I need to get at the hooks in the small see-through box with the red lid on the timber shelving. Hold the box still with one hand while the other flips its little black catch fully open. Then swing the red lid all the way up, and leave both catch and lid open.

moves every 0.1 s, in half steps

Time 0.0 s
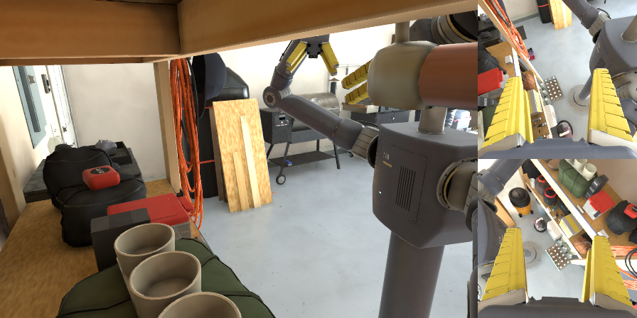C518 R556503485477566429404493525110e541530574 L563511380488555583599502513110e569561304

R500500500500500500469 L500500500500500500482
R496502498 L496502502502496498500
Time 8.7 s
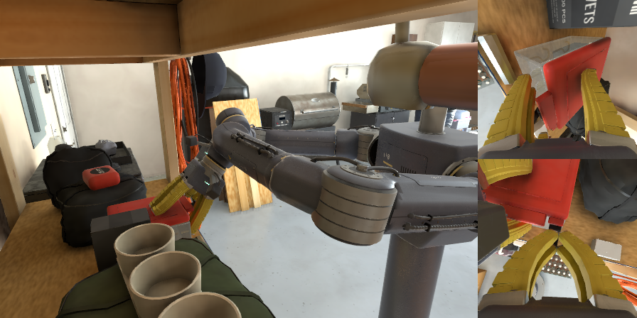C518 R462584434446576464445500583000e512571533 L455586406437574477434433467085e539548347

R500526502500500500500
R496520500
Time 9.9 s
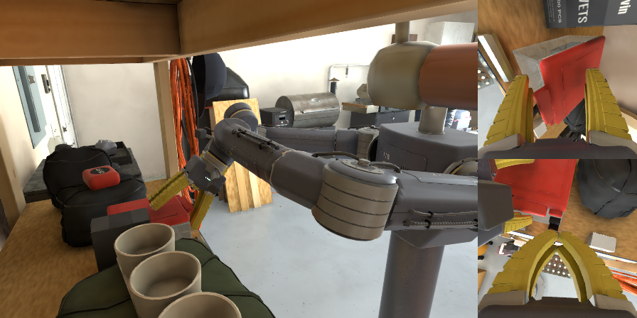C518 R467580437444574463445500584000e514568539 L456584406436573477434432468093e539546347

R543476532496498506540 L502460506493500518500
R537480527498500504540 L502458502493500516500
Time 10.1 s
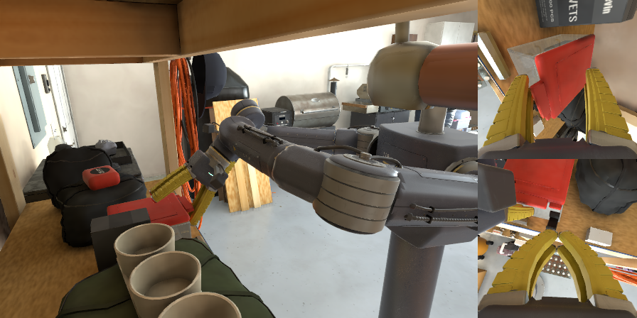C518 R472577442443572461444500583007e515568544 L456579407430567474440426470093e540543347

R527484521498500502540 L500456502493500514500
R514492511498500500540 L498450500492500512500
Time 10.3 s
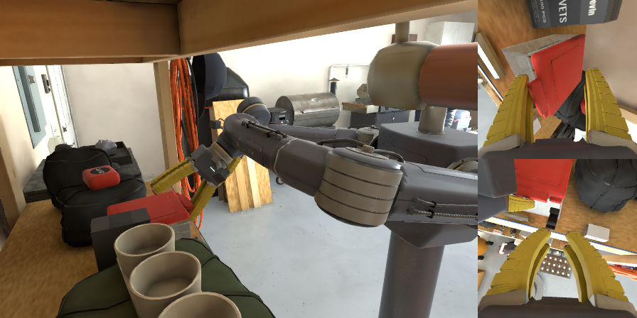C518 R475575444442571461444500583033e516567546 L456574407427563473444422472093e541541347

R506498504500500500540 L496444498494500510500e514454505
R500500500500500500540 L492434496494502512500e518442505
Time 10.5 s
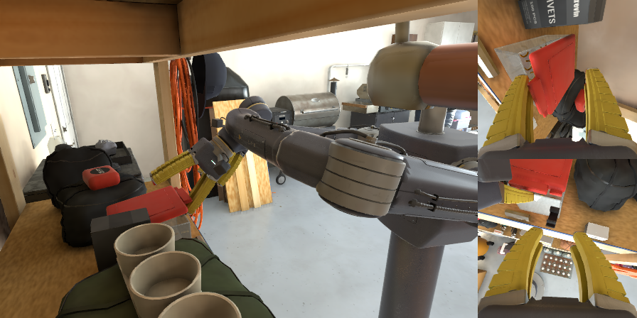C518 R476574445442571461445501583060e517567547 L456569407425559471447419474093e542536348

R500500500500500500540 L486426493497504514500e518452501
R500500500500500500536 L480420489497506516500
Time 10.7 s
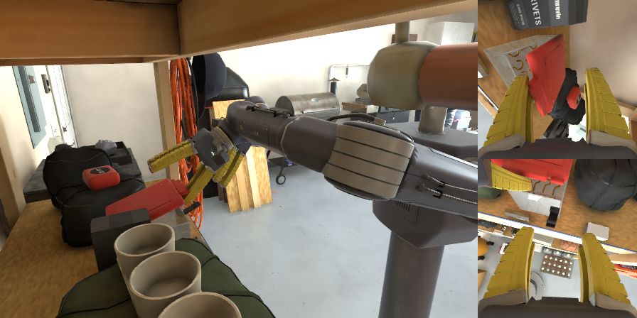C518 R476574445442571461445501583088e517567547 L454561406421555471451416476093e544531348

L471418485499510516500
L465418481499514518500
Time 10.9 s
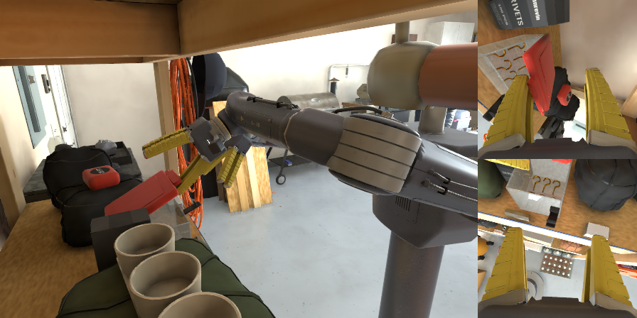C518 R476574445442571461445500583107e517567547 L452555405418551473454414478093e545529347

L459424477501516520500
L449432472501518522500
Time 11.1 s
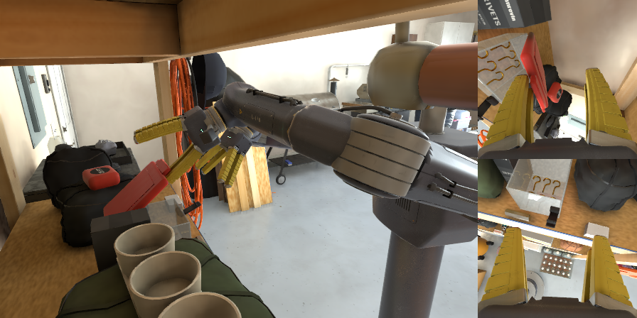C518 R476574445442571461444500583110e517567547 L448544403413544478459411481093e546530344

L441440468499520522500
L433454464499520522500
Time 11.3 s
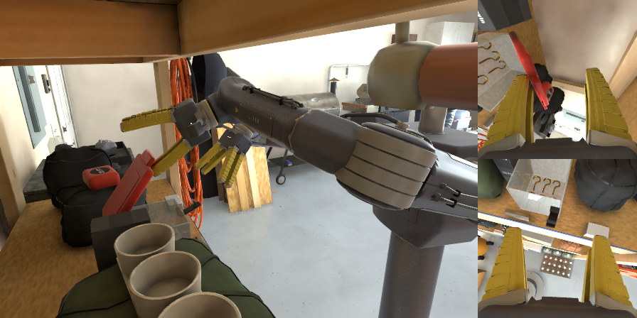C518 R476574445442571461444500583110e517567547 L442538400409538484465408483093e547533341

L429470465499520522500e495544476
L429486465499518518500
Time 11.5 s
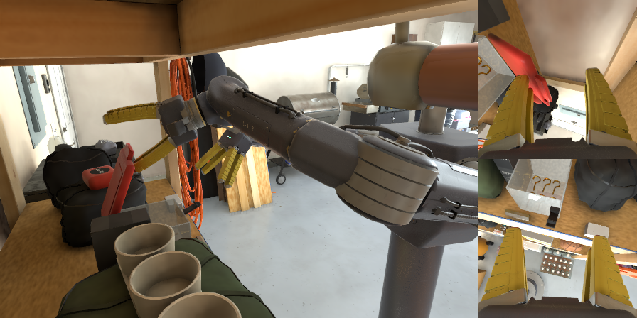C518 R476574445442571461445500583110e517567547 L436535397406533489469406485093e546537339

L435496466500516512500
L445508472500512508500
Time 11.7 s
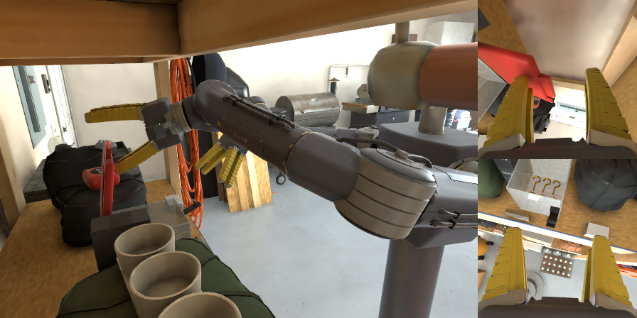C518 R476574445442571461445500583110e517567547 L427533393404527496473404487093e545541338

L453512478500508504500
L463510483
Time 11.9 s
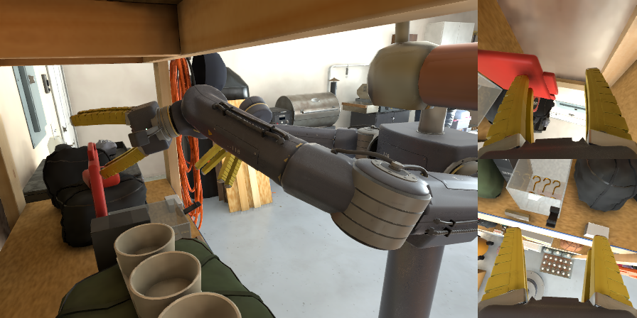C518 R476574445442571461445500583110e516567547 L423534390403526498475404488093e544544339

L472508489502502502500
L480506489
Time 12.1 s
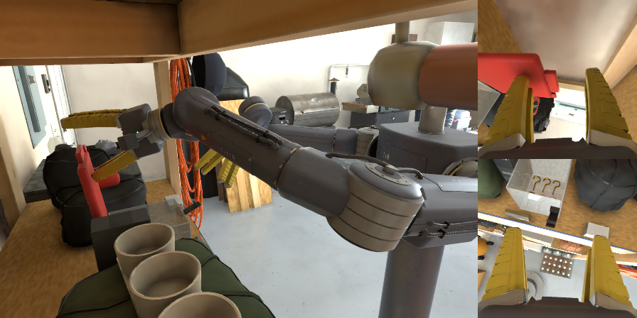C518 R476574445442571461445500583110e517567547 L419535389403526500475404488093e543546340

L480506489
L480506491
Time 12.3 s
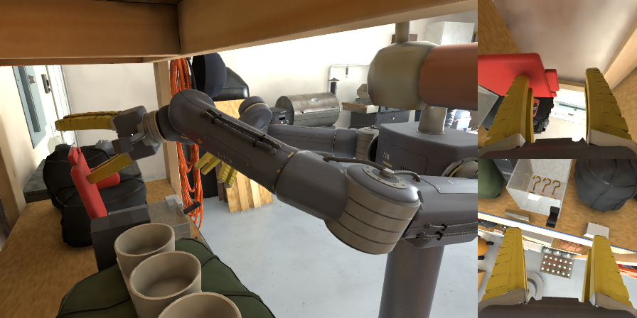C518 R476574445442571461445500583110e516567547 L418536388403525500475404488093e542547341

L482506493
L490504494
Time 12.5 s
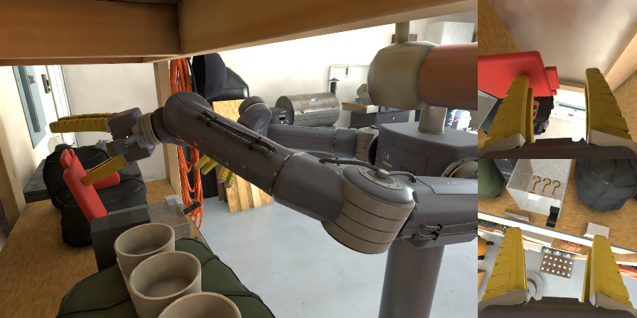C518 R476574445442571461445500583110e517567547 L415537387403525500475404488093e541548342

L496500498
hold
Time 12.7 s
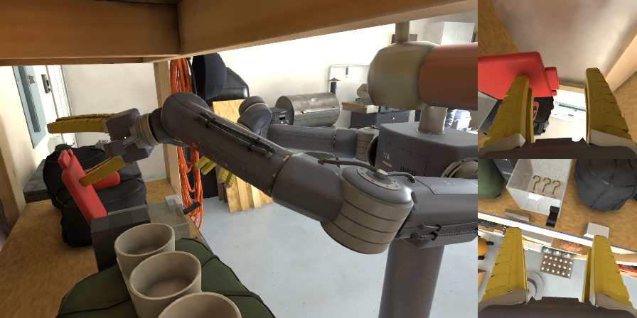C518 R476574445442571461444500583110e517567547 L415537386403525500475404488093e541548342

hold
L520502505500500498517e509490486
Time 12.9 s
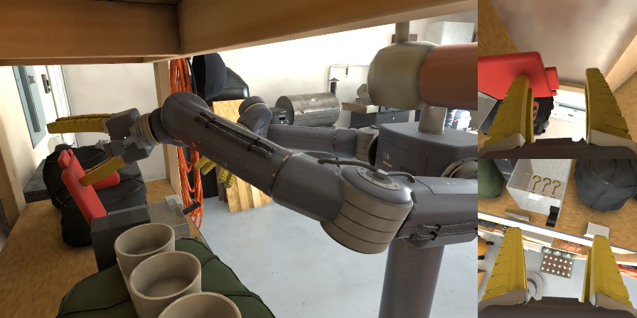C518 R476574445442571461444500583110e517567547 L415537386403525500475404488093e541548342

L542504512502502496500e519488471
L571504519504502494500e528486455
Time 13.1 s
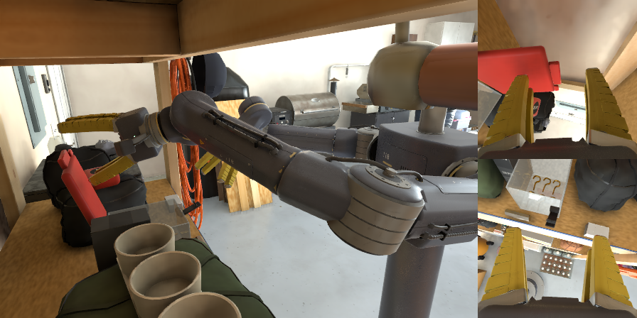C518 R476574445442571461444500583110e517567547 L420537388404527501473405487093e543546339

L589510523504502492500e534486449
L605510528504504492500e538484447
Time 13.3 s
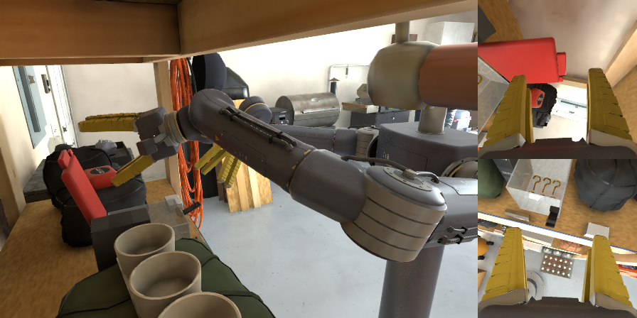C518 R476574445442571461444501583110e517567547 L430538391404529502471405486105e546545334

L609510530506504490500e538482451
L605512530506504490500e535480459
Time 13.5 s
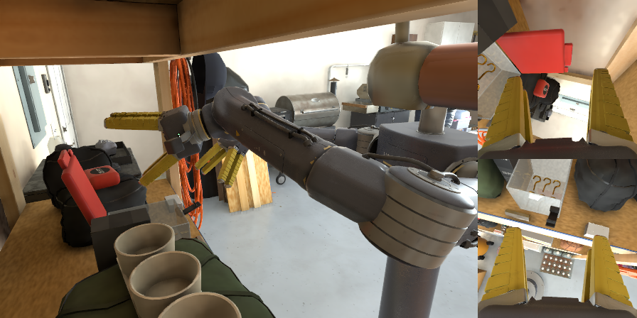C518 R476574445442571461444501583110e517567547 L442539394405532504468407484110e550543329

L597510528506504490500
L577508521504502492500
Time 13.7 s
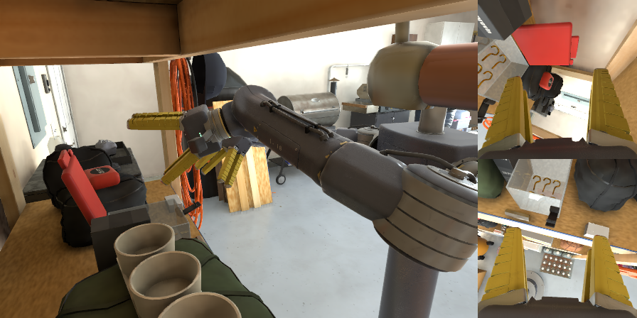C518 R476574445442571461444501583110e517567547 L452540396406534506465408483110e554542325

L553506514502502494500
L526504507
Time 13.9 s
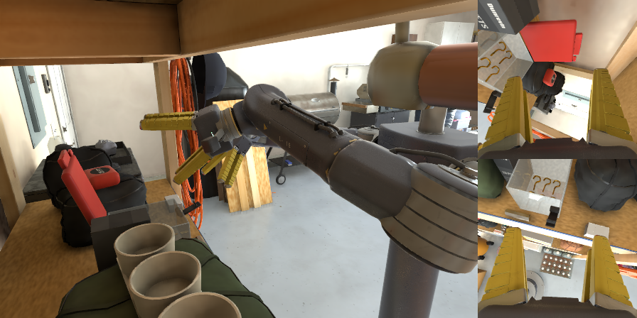C518 R476574445442571461444501583110e517567547 L455541397407535506464408483110e555541323

hold
hold
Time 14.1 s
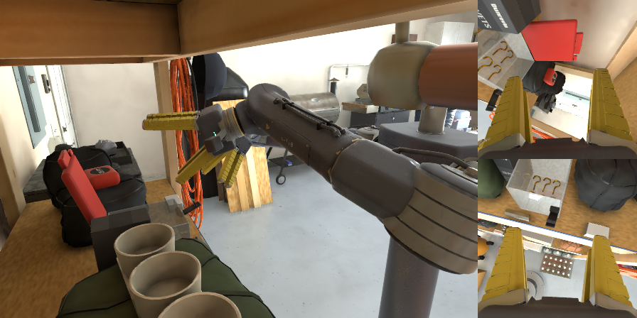C518 R476574445442571461444500583110e517567547 L457541398407536506464408483110e556541323

hold
L500500502
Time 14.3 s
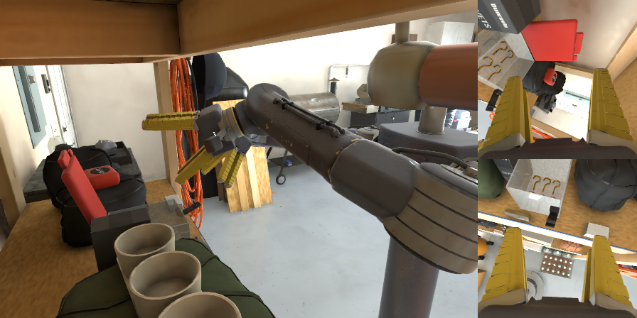C518 R476574445442571461444500583110e517567547 L456541398407536506463409483110e556541323

hold
hold
